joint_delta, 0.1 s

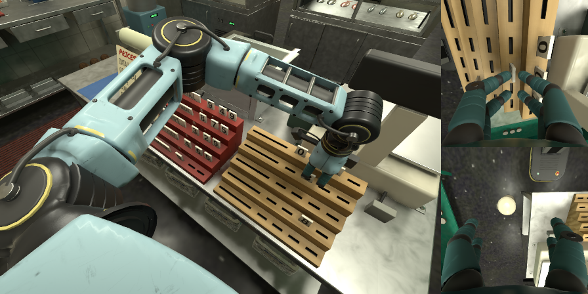R joints 11 118 2 106 -60 95 105, 375 -426 340, 0 0 -100, 0 100 0, 112, tips 19 -66 131, 19 66 131, -19 66 131, -19 -66 131. L joints 102 21 -105 98 -92 76 77, 487 31 164, 20 1 -98, 98 0 20, 10, tips 19 13 132, 19 -13 131, -19 -13 131, -19 13 131. Torso joints 804. Base. Head 39 50. Camera 113 47 599, 50 40 -77, 63 -78 0

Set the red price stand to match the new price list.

L493501495501490489504501t500500500i500500500m500500500r500501500 B500500500
